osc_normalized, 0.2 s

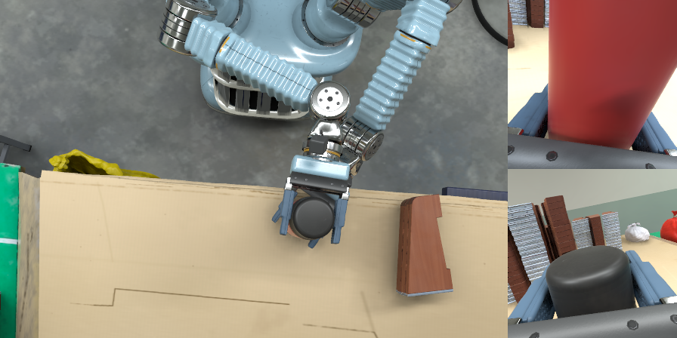R 638 94 236, 99 -8 7, -8 -100 0, 76. L 635 83 54, 85 -50 -14, -51 -86 0, 78. Camera 632 -3 1139, -10 -1 -99, -8 100 0

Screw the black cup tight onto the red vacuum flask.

[0.000, -0.005, 0.000, 0.001, 0.000, -0.032, -0.42, 0.000, 0.000, 0.000, 0.000, 0.000, 0.000, -0.44]
